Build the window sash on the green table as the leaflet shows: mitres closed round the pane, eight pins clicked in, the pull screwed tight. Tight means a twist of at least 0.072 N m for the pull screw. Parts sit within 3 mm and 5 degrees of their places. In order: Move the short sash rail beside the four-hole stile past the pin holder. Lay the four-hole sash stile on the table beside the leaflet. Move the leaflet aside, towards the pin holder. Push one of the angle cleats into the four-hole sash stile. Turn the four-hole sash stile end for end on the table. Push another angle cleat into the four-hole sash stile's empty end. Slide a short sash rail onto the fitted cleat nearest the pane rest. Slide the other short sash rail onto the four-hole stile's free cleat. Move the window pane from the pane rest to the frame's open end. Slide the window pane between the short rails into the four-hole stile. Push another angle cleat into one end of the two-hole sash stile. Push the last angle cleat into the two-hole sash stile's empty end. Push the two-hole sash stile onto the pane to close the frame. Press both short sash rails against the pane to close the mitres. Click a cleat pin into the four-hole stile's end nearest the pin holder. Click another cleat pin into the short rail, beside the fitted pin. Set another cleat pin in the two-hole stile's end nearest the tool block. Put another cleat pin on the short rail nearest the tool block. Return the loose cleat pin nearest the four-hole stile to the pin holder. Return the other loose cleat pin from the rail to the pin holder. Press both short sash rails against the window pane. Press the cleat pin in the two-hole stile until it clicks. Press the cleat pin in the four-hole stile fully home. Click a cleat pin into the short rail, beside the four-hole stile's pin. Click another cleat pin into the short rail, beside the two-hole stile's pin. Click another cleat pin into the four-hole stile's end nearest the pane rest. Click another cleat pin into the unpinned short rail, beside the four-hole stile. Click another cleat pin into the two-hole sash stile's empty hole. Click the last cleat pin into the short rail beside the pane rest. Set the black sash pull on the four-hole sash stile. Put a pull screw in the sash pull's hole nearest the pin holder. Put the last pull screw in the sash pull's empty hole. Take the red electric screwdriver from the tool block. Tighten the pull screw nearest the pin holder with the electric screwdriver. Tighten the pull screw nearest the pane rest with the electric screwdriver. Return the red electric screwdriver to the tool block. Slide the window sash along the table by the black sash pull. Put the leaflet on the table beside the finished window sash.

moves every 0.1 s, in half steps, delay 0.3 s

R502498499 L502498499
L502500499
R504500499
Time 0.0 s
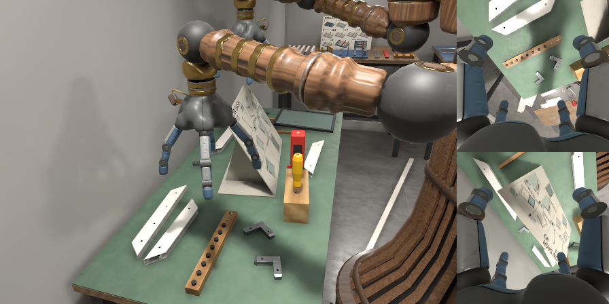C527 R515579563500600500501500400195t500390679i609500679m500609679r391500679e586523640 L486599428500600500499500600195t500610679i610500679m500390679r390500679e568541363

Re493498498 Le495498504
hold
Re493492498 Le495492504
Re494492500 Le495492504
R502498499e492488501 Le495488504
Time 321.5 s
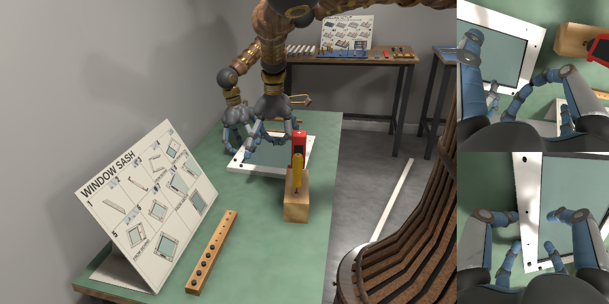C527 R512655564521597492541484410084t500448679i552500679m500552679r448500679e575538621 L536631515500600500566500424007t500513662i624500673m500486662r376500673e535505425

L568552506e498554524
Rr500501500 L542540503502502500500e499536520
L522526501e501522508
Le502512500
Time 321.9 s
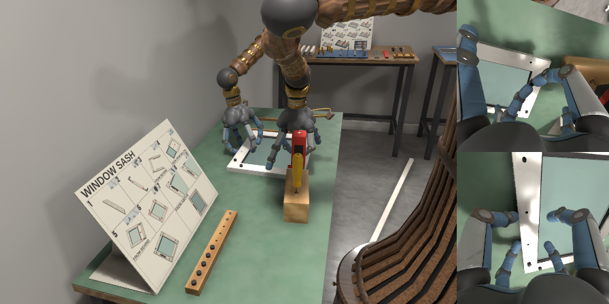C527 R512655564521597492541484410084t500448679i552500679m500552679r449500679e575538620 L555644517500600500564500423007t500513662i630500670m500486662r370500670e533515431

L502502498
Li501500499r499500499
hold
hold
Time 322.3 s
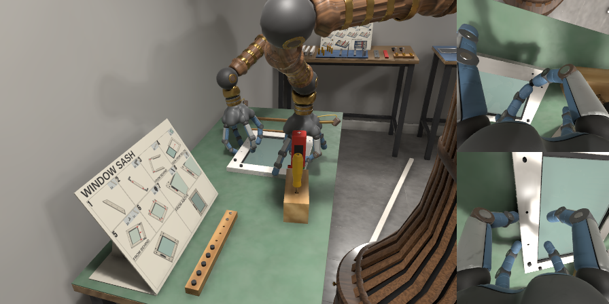C527 R512655564522597492541483410084t500448679i552500679m500552679r448500679e575538620 L558648517500600500564500423007t500513662i630500670m500486662r370500670e533521433

Rr499500500 L502512500496500498500
L504524500
L504524500496500498500
L502516498
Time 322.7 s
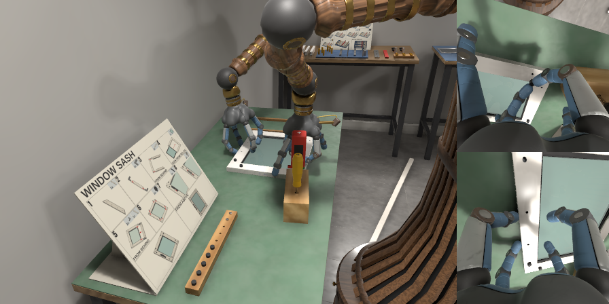C527 R512655564521597492541484410084t500448679i552500679m500552679r448500679e575538620 L558649517500600500564500423007t500513662i631500669m500486662r369500669e533521433

Rt500499500 L502510500
Rr501500500 L500506500
hold
Rt500501500 L498502500
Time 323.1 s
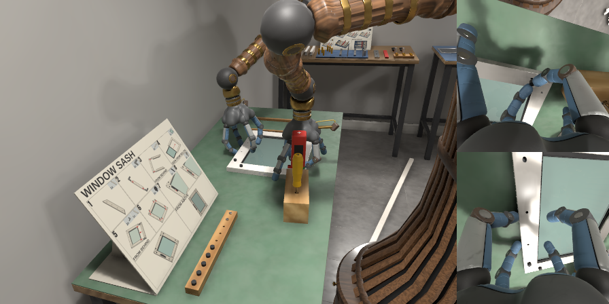C527 R512655564522597492541484410084t500448679i552500679m500552679r448500679e575538620 L558654517502600497564497423007t500513662i631500669m500486662r369500669e533525436

L500502500
L502502500
hold
L502502500
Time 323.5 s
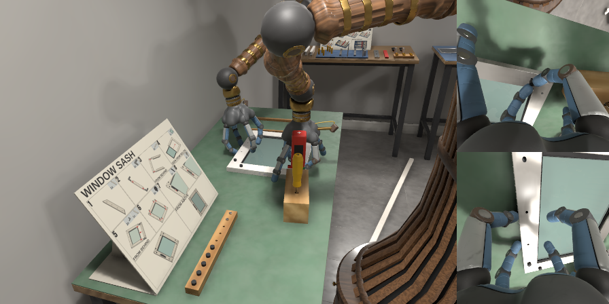C527 R512655564522597492541484410084t500448679i552500679m500552679r448500679e575538620 L558655517502600498564497423007t500513662i631500669m500486662r369500669e534525436

L504502500
L504502500
hold
L502502500
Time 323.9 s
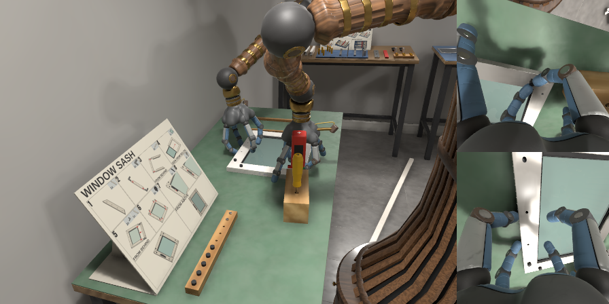C527 R512655564522597492541484410084t500448679i552500679m500552679r448500679e575538620 L558655517501600498564497423007t500513662i631500669m500486662r369500669e534526436

hold
hold
Lt500498499
Li498500501r502500501
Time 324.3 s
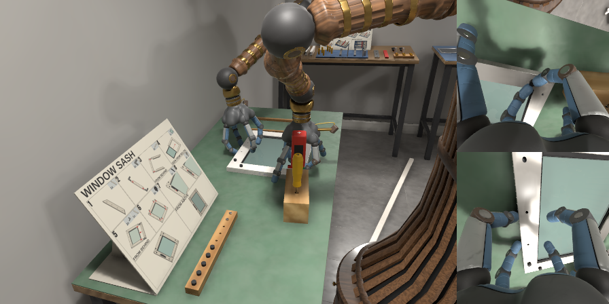C527 R512655564522597492541484410084t500448679i552500679m500552679r448500679e575538620 L558656517501600498564497423007t500513662i631500669m500487662r369500669e534526436

Rt500501500 L502498500t500497499i496500503m500503499r504500503
L502488498i494500504m500503498r506500504e498490500
L502476498t500498499m500503499e496478502
L502468500t500499499i499500501m500502499r501500501
L502468502i503500498r497500498
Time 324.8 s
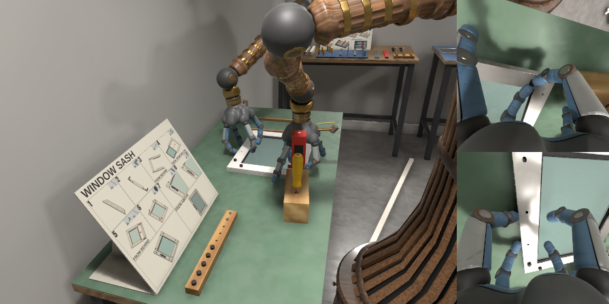C527 R512655564522597492541484410084t500448679i552500679m500552679r448500679e575538620 L558655517501600498564497423007t500513662i629500670m500486662r371500670e534526436

L502480500i504500497r496500497
Lt500498499i504500497r496500497
hold
hold
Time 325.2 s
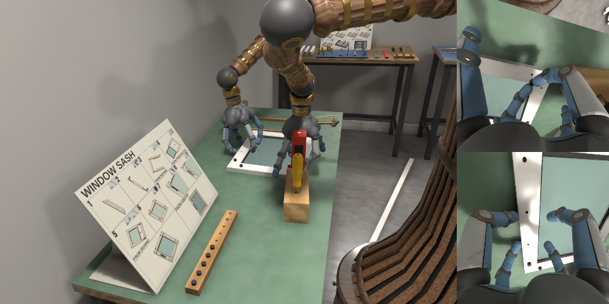C527 R512655564521597492541484410084t500448679i552500679m500552679r448500679e575538621 L558649517501600498564498423007t500513662i627500671m500486662r373500671e533521435

Rt500501499 L502512500
L502524500500500498500
L502522498
L500516498
